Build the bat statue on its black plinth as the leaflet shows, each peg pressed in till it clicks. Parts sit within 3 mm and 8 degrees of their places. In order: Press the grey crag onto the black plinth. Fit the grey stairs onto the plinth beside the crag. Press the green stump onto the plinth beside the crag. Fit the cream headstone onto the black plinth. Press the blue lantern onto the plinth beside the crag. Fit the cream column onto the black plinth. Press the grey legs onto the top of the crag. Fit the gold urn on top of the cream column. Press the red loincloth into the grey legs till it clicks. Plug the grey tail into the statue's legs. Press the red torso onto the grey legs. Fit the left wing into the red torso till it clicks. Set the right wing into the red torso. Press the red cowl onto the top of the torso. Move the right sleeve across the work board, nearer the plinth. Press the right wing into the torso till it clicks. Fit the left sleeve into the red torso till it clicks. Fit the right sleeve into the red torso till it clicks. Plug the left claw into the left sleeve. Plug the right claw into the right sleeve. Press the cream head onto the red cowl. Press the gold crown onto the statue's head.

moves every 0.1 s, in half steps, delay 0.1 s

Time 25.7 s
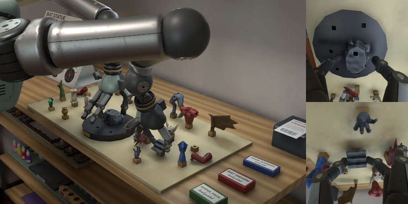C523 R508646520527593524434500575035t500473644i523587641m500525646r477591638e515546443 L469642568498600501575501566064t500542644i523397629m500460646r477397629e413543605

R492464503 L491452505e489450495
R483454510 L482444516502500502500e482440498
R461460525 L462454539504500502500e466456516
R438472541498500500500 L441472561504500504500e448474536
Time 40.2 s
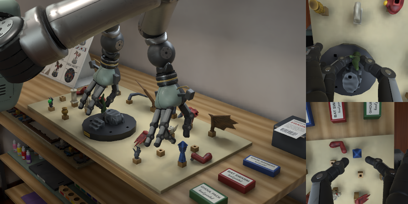C523 R521633509522594476425501433035t500473644i523601631m500526646r477598633e509522467 L460639582484598510575506566008t500513644i523422645m500487646r477422645e413531601

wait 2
L498506500
Rr500504496 L498512500
L496514498t500471483i500501500m500544467r500501500
L494514501
L494514501
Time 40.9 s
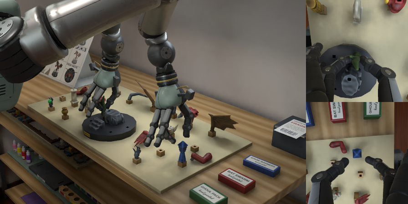C523 R521633509522594476425501433035t500473644i523601631m500526646r477598633e509522467 L460642582483598510575506566008t500513644i523422645m500487646r477422645e414533601

Rr500506494 L494518501
L494518501
Rr500504496 L494516501
Rr500504496 Lt500471482m500544469
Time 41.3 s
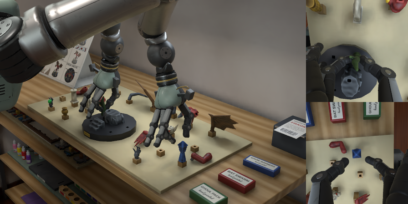C523 R521633508522594476425501433035t500473644i523601631m500526646r477599632e509522467 L460642582484598511575505566008t500513643i523423645m500487645r477423645e414533601

hold
Rr500504496
L494508501
L496502500
L496498500
Rr500504496 L498492500e500490496
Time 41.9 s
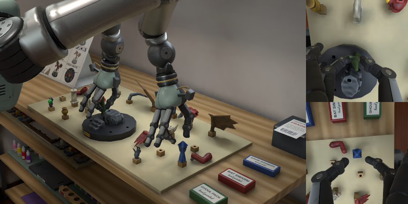C523 R521633509522594476425501433035t500473644i523601631m500526646r477598633e509522467 L460642582483598510575506566008t500513643i523423645m500487645r477423645e414533601

hold
hold
L496496500t500477488m500536478
Rr500506494 Lt500492497m500514495
L498484498t500501500m500500501
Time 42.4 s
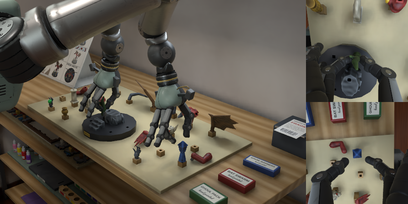C523 R521633509522594476425501433035t500473644i523601630m500526646r477598633e509522467 L460642582483598510575506566008t500513643i523423645m500487646r477423645e414532601

Rr500504496 L502464496m500499500
Rr500504496 L501440494t500500499
L497424490t500501500m500499499
Rr500504496 L483414478t500504501i500494497m500496500r500494497e475444493
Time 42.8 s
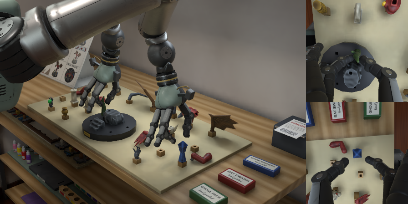C523 R521633509522594476425501433035t500473644i523601630m500526646r477598633e509522467 L460635581484598511575505566010t500514643i523423645m500486646r477423645e412528600

L466412466500500500500t500509501i500487493m500492500r500487493e468426484
L451416459t500508501i500486492r500486492e460426486
L443418456500500498500i500487492r500487492e454428485
Rr500504496 L437422457t500503501i500489493r500489493e448430484
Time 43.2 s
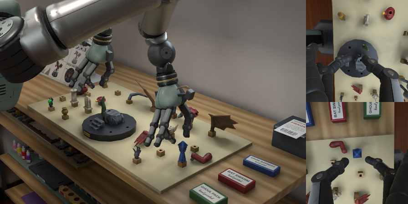C523 R521633509522594476425500433035t500473644i523601630m500526646r477598633e509522467 L454616574484598511575505566022t500520644i523412640m500480646r477412640e405513598

L431424460502500500500i500491494r500491494e444442488
L426434470i500493494r500493494e440458503
L426448490500500500500t500499500i500496496m500501500r500496496e437470513
Rr500504496 L453490530500498500500t500497499m500503499
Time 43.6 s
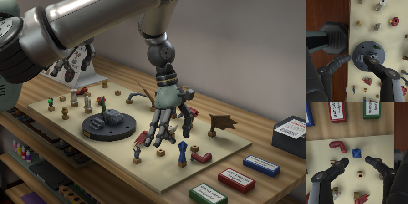C523 R521633508522594476425500433035t500473644i523601630m500526646r477598633e509522467 L439600566486598512575502566027t500523645i523400632m500478646r477400632e391500596

L487536566502500498500t500492498i500502501m500511497r500502501
L513564581t500499500i500499499m500501501r500499499
L527570575t500495499i500501501m500506499r500501501
Rr500504496 L530574569t500503501i500498499m500496502r500498499
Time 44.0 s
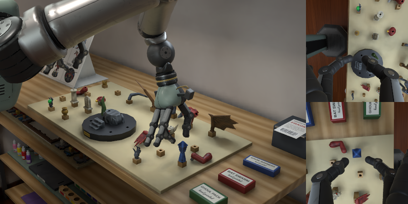C523 R521633509522594476425501433035t500473644i523601630m500526646r477598633e509522467 L435605577487598513575501566017t500519644i523400631m500484645r477400631e386502603

L527574563502500498500e528544519
L523574556t500503501i500499499r500499499
L517574546504500498500
L510564533
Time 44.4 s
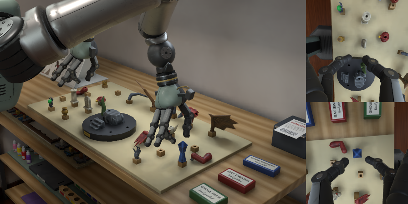C523 R521633509522594476425501433035t500473644i523601630m500526646r477597634e509522467 L442621592487598513575501566022t500521645i523398630m500481647r477398630e392512607

Rr500504496 L504548520
L499526508
hold
hold
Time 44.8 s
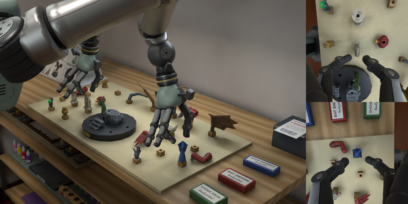C523 R521633509522594476425501433035t500473644i523601630m500526646r477597634e509522467 L444632597487598514575500566023t500521645i523398629m500481647r477398629e395519610

Rr500504497 L500498498500500498500
L500498500
L498506500
Rr500504496 L496520502e504528514
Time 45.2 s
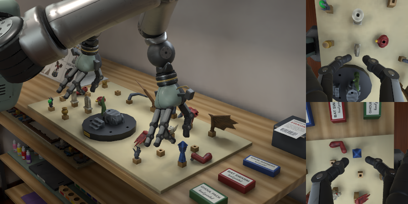C523 R521633509522594476425501433035t500473644i523601630m500526646r477598633e509522467 L444632597488598514575499566023t500521645i523398629m500481647r477398629e395519610

L494528503e504540518
Rr500504497 L494530503
Rr500502498 L494524503
Rr500504496 L496518500
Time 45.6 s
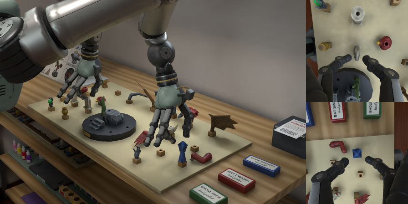C523 R521633509522594476425501433035t500473644i523601630m500526646r477599632e509522467 L443637598488598514575500566023t500521645i523398629m500481647r477398629e396525613

Rr500502498 L496510500
hold
L498500500
Lt500498500m500502500
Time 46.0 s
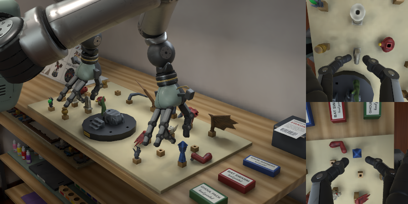C523 R521633509522594476425501433035t500473644i523601630m500526646r477603629e509522467 L443640598488598514575499566023t500521645i523398629m500481647r477398629e396527613

Lt500495500m500505500
Lt500495500m500505500
Lt500495500m500505500
Lt500495500m500505500
Lt500495500m500505500
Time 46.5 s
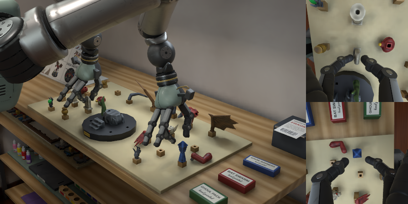C523 R521633509522594476425501433035t500473644i523601630m500526646r477603629e509522467 L443640598488598514575499566014t500517645i523398629m500485647r477398629e396527613

Lt500497500m500501500
Lt500489495i500502502m500519491r500502502
Lt500477487i500504504m500536477r500504504
Lt500469480i500506505m500546465r500506505
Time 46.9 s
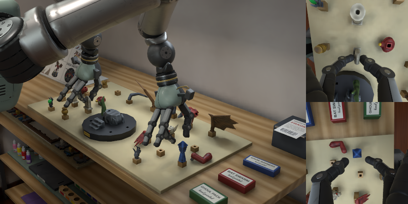C523 R521633509522594476425501433035t500473644i523601630m500526646r477603629e509522467 L443640598488598514575499566009t500514645i523398629m500487647r477398629e396527613

Li500506505m500544466r500506505
Li500506505m500545466r500506505
Lt500471482i500506505r500506505
Li500507505r500507505
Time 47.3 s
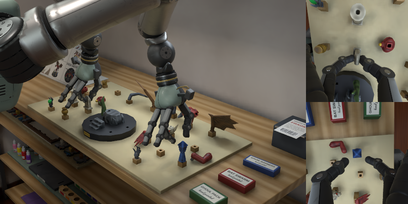C523 R521633509522594476425501433035t500473644i523601630m500526646r477603629e509522467 L443640598488598514575500566006t500512644i523404635m500488646r477404635e396527613

hold
hold
Li500504502r500504502
L498492498i500504503r500504503
L498484498i500505503r500505503
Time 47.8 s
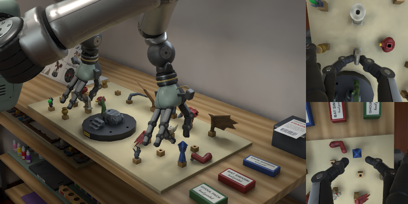C523 R521633509522594476425501433035t500473644i523601630m500526646r477603629e509522467 L443640598488598514575500566006t500512644i523412640m500488646r477412640e396527613

L498470498
L500458496i500499499r500499499
L502454482i500500499r500500499
L506452461i500501500r500501500
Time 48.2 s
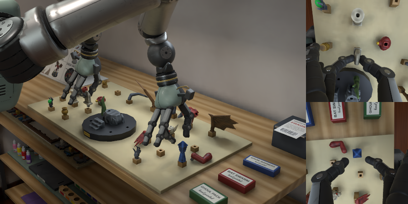C523 R521633509522594476425501433035t500473644i523601630m500526646r477603629e509522467 L443634598488598514575499566006t500512644i523416643m500488646r477416643e394524613

L511458440i500503502r500503502
L517466422i500505502r500505502e536480464
L518482415500498502500e546490460
L517500418i500502501r500502501e550504462
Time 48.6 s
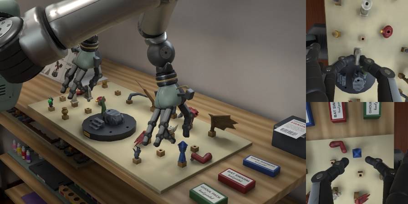C523 R521633509522594476425501433035t500473644i523601630m500526646r477603629e509522467 L446626585489598514575499566006t500512644i523418644m500488646r477418644e398518607

L512520432i500502501r500502501e547516470
L509534453498500500500e540524479
L505536475
L501532490
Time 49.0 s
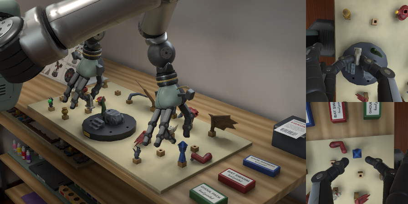C523 R521633508522594476425501433035t500473644i523601630m500526646r477603629e509522467 L449629571488598514575500566006t500512644i523422645m500488646r477422645e408521600

L498522496
L496508498
hold
hold
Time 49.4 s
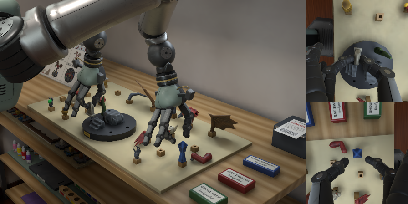C523 R521633509522594476425501433035t500473644i523601630m500526646r477603629e509522467 L450634569487598514575500566006t500512644i523422645m500488646r477422645e411524600

hold
L498502500496500502500
L498506500494498503500
L498506500494498503500
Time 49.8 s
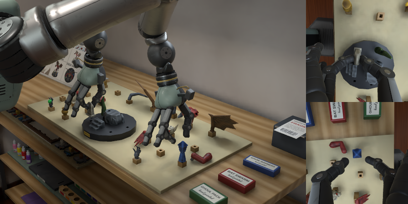C523 R521633509522594476425501433035t500473644i523601630m500526646r477603629e509522467 L450635569487598512575502566006t500512644i523422645m500488646r477422645e410525600

L496506500
L496506500500500500500
L496504500
L496502500
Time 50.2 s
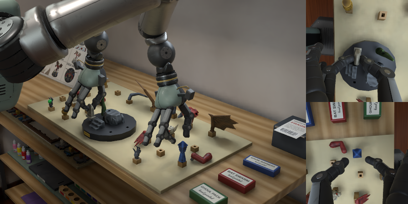C523 R521633509522594476425501433035t500473644i523601630m500526646r477603629e509522467 L450636569486598510574504567006t500512644i523422645m500488646r477422645e411526601

L498502500
L498502500
hold
hold
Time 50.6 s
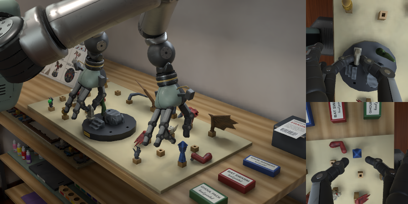C523 R521633509522594476425501433035t500473644i523601630m500526646r477603629e509522467 L450637569486598511574504567006t500512644i523422645m500488646r477422645e411527601

hold
L496504500
L496512500
L498516500
L498514500
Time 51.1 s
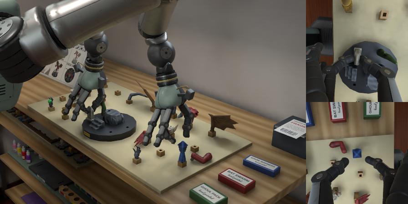C523 R521633509522594476425501433035t500473644i523601630m500526646r477603629e509522467 L450639569486598511574504567006t500512644i523422645m500488646r477422645e411528601

L494514501
L494518501t500473484
hold
Lt500472483
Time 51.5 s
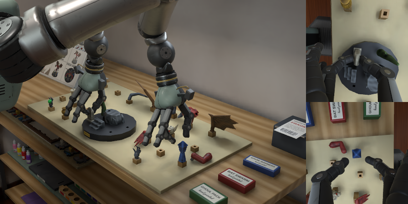C523 R521633508522594476425501433035t500473644i523601630m500526646r477603629e509522467 L450640569486598511574503567005t500511643i523422645m500488646r477422645e412529601

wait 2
L494508501
L496502500
L498498500
L498494500
L498492500
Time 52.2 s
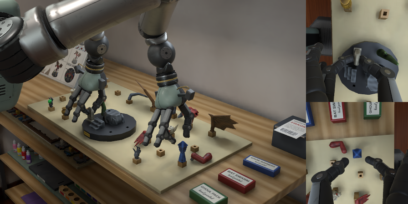C523 R521633509522594476425501433035t500473644i523601630m500526646r477603629e509522467 L450640569485598510574504567006t500511643i523422645m500488646r477422645e412529601

L498494500
hold
hold
R500510496 L498498500t500484493m500526487
R501522494 L498500500t500499500m500501500
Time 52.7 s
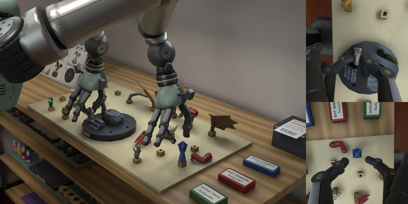C523 R521633509522594476426501433035t500473644i523601630m500526646r477603629e509522467 L450639569485598510574504567006t500512643i523422645m500488646r477422645e412529601

R501528494498500498500 Lt500501500m500499500
R503526494
R501524494 Lt500501499m500501499
R502518496 Lm500501499
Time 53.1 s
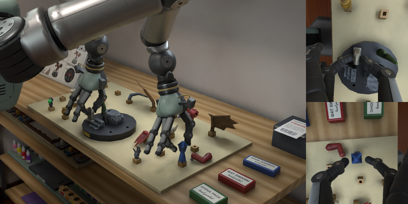C523 R522639507523594475425500433035t500473644i523601630m500526646r477603629e510526468 L450639569486598511574504567011t500513644i523422645m500485647r477422645e412529601

R502514496 Lt500505500i500498499m500497500r500498499
R500510496 Lt500508501i500487493m500494500r500487493
R500504498 Lt500508501i500483490r500483490
R498500498 Lt500505501i500483490m500497500r500483490
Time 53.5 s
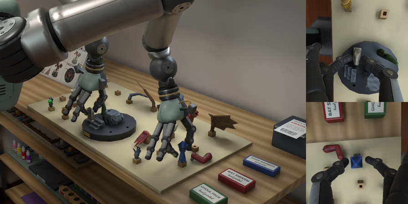C523 R523642506523594475425500433035t500473644i523601630m500526646r477603629e511528469 L450640569486598511574504567019t500518644i523416642m500482647r477416642e412529601

Lt500502501i500487491r500487491
Rt500501500i500501499m500499500 Li500491493r500491493
Rt500504500m500495500
Li500497497r500497497
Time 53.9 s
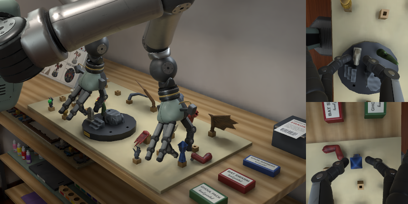C523 R523643506523594475425500433034t500473644i523601631m500525646r477603629e511528468 L450640569486598511574504567024t500522645i523400631m500480647r477400631e412529601

Rt500504500m500495500
Rt500504500m500495500 Li500497497r500497497
R498498500t500504500m500495500
Rt500504500m500495500
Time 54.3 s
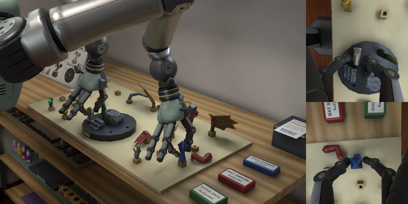C523 R523643506523594475425500433023t500478644i523601631m500519646r477603629e511528468 L450640569486598511574504567024t500521645i523400632m500480647r477400632e412529601

Rt500504500m500495500
Rt500504500m500495500
Rt500504500m500495500
Rt500504501m500495500
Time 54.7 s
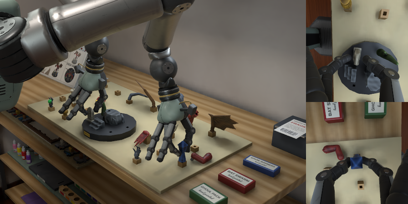C523 R523643506523594475425500433013t500482644i523601631m500513647r477603629e511528468 L450640569486598511574504567024t500521645i523400632m500480647r477400632e412529601

Rt500504501m500495500
Rt500504498m500491496r500499501
Rt500516492i500499501m500473485r500495505
Rt500527484i500496503m500459471r500494505
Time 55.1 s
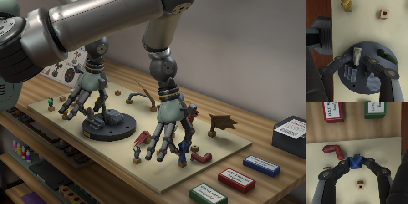C523 R523642506523594475425500433009t500484645i523601631m500511647r477603629e511528468 L450640569486598511574504567024t500521645i523400632m500480647r477400632e412529601

Rt500530481i500493505m500457466r500494505
Rt500530482i500493505m500457467r500494505
Ri500493505r500494505
Ri500493504r500493505
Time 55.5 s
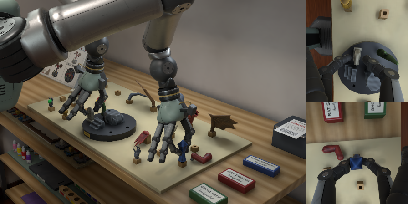C523 R523643506523594475425500433005t500487643i523594636m500510646r477596635e511528468 L450640569486598511574504567024t500521645i523400632m500480647r477400632e412529601

Ri500493504
Ri500493504
R498496502i500493504r500496503 L498496500
R498488502i500493504r500495503 L498484498
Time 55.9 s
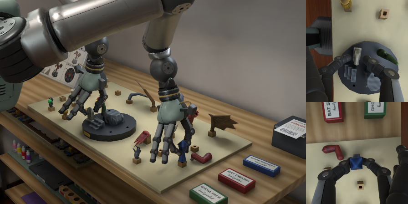C523 R523643506523594475425500433005t500487643i523585641m500510646r477589640e511528468 L450640569486598511574504567024t500521645i523400632m500480647r477400632e412529601

R498476502i500494503r500496502 L500466498
R494462505r500499500e490476499 L502446500500506500500
R489454509i500497501r500499501 L500432502500512498500
R473458525r500497502 L488436517498522498500e464450504
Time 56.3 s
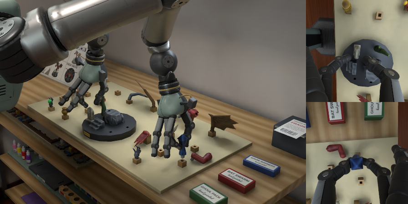C523 R522637507523594475426501433005t500487643i523579645m500509646r477585642e510525468 L451631569486598511576503565024t500521645i523400632m500480647r477400632e410524601

R457464547r500497501 L476446537498532498500t500502500m500499500
R445470565r500502499 L468462550498536496500t500505500m500495500
R438476572r500501499 L464476554498536496500t500506500m500494500
R436480574r500499500 L462484555500534498500t500505500
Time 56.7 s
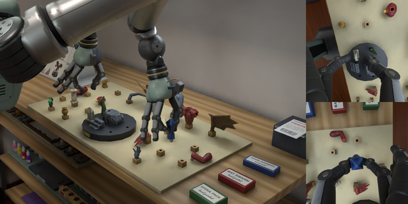C523 R513630518523594475426501433005t500487643i523577645m500510646r477585642e507521475 L446620577491599512589503545029t500524645i523400632m500477647r477400632e399515604

R438484574500502502500r500500499e469494576 L462490555502534498500
R436488574r500498501e455486582 L464496554502536496500
R436492574r500496502e447484583 L464502554500536498500
R436498574e451498578 L464506554500536498500
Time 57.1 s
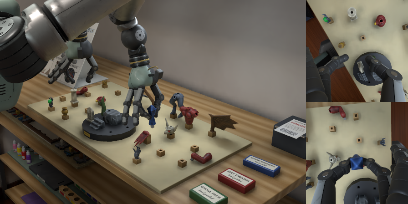C523 R499627535522594475425500434005t500487643i523577645m500510646r477583643e499518492 L438619590496599514598501519036t500528645i523400632m500474647r477400632e386512611

R436504574500498502500e454512574 L464510554502536498500
R441512567 L466518556504536498500
R449516560 L468524554504536498500e448536536
R459524547 L473532549504534498500e454544536
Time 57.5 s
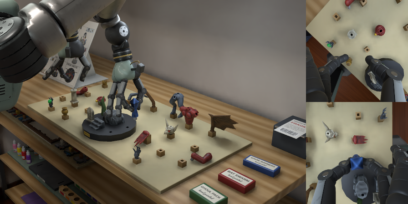C523 R486629551522594474425499433005t500487643i523577645m500510646r477579645e489519508 L431622603502599515600500491036t500528645i523400632m500474647r477400632e373514617

R470530534 L477538543504530500500e463548532
R482532518 L485540530504524500500e475554529
R493526507 L494534517504518500500e487550524
R498514498 L498520504502510500500e495530513
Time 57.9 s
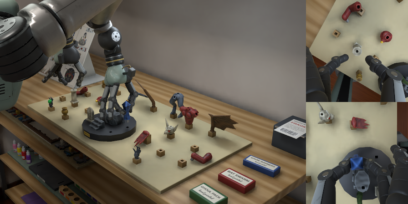C523 R480635558522594474425499433005t500487643i523577645m500510646r477579645e483525517 L427631612506598516595500470036t500528645i523400632m500474647r477400632e364524624

hold
L500498496
hold
hold
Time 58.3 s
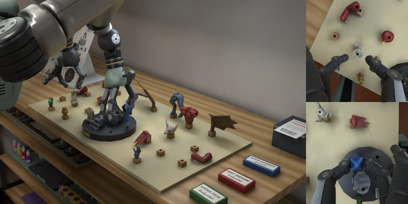C523 R480636558522594475425499433005t500487643i523577645m500510646r477579645e483526518 L427633612506598517595500468036t500528645i523400632m500474647r477400632e363528626

hold
R502500496 L502498496
R504500496
hold
hold
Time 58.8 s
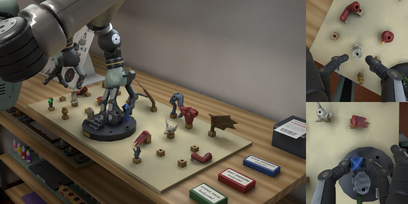C523 R480636558521594475426499433005t500487643i523577645m500510646r477579645e483526518 L427633612506598517595500468036t500528645i523400632m500474647r477400632e363528626

hold
R502502496496502504500
R502506496493504509500
R502506496
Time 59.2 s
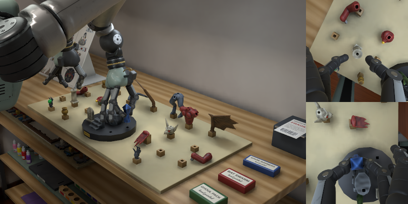C523 R481637557519594473425496434005t500487643i523577645m500510646r477579645e484527518 L427633612506598517595500468036t500528645i523400632m500474647r477400632e363528626

R502506496 L502498498
R500506498
R500504498
R500502496
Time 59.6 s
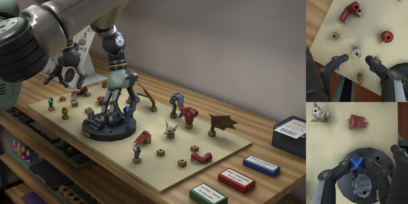C523 R481639557517594471424494435005t500487643i523577645m500510646r477579645e484529519 L427633612506598517595500468036t500528645i523400632m500474647r477400632e363528626

R500502496 L500498496
hold
R500502498
hold
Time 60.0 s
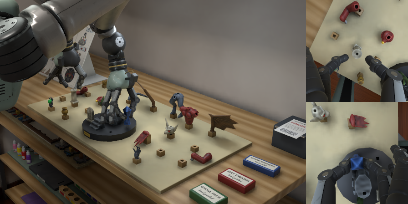C523 R481639557517594471424494435005t500487643i523577645m500510646r477579645e484529519 L427633612506598517595500468036t500528645i523400632m500474647r477400632e363528626

hold
hold
R500504496500502500500
hold
R500504498
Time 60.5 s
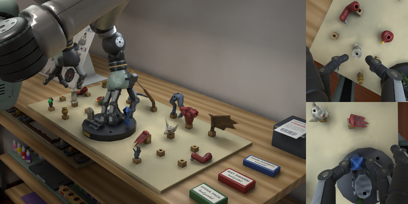C523 R481639557517594471424494435005t500487643i523577645m500510646r477579645e484529519 L427633612506598517595500468036t500528645i523400632m500474647r477400632e363528626

R500500498t500528484m500456466r500499500
hold
hold
R500504498
R500510496
